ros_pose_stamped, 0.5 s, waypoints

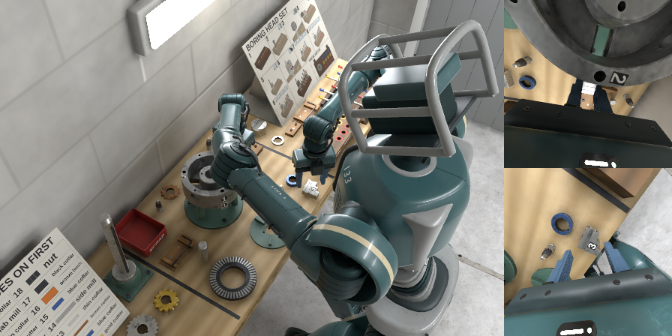R 291 -172 54, 0 1 -100, -74 -67 -1, 59. L 507 -105 89, 0 0 -100, 100 1 0, 20. Base. Camera -70 725 1219, 35 -55 -76, -85 -53 0
right_pose: {position: {x: 0.2915, y: -0.1721, z: 0.0538}, orientation: {x: -0.914, y: 0.405, z: 0.002, w: 0.004}}
right_gripper: {position: 0.0591}
left_pose: {position: {x: 0.5068, y: -0.1047, z: 0.0891}, orientation: {x: 0.704, y: 0.710, z: -0.001, w: 0.001}}
left_gripper: {position: 0.0198}
base: {forward: 0.0000, left: 0.0000, turn_left: 0.000}

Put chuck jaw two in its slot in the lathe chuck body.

right_pose: {position: {x: 0.2915, y: -0.1721, z: 0.0540}, orientation: {x: -0.914, y: 0.405, z: 0.002, w: 0.004}}
left_pose: {position: {x: 0.5080, y: -0.0956, z: 0.0900}, orientation: {x: 0.704, y: 0.710, z: -0.001, w: 0.000}}
left_gripper: {position: 0.0003}
base: {forward: 0.0001, left: -0.0001, turn_left: 0.000}
